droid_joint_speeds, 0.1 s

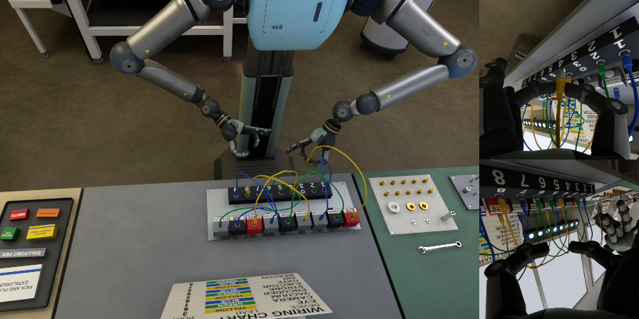R joints 34 62 -123 120 52 -2 -49, 332 -121 149, 67 66 -34, -67 73 13, 25, tips 0 -22 129, 23 103 129, 0 20 130, -23 100 132. L joints 66 53 -117 126 -17 -37 -8, 373 88 121, 31 -43 -85, 76 65 -5, 7, tips 0 14 128, 23 -78 145, 0 -10 131, -23 -77 146. Torso joints 845. Base. Camera 975 -278 1049, -56 9 -83, 9 99 5

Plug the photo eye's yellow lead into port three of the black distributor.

[-0.11, 0.22, 0.00, 0.24, 0.29, -0.50, -0.03, 0.80, 0.000, 0.000, 0.000, 0.000, 0.000, 0.000, 0.000, 0.000, 0.000, 0.000, 0.000, 0.000, 0.03, -0.29, 0.13, -0.34, -0.17, 0.04, 0.31, 1.00, 0.000, 0.000, 0.000, 0.000, 0.000, 0.000, 0.000, 0.000, 0.000, 0.000, 0.000, 0.000, -0.009, 0.000, 0.000, 0.00]
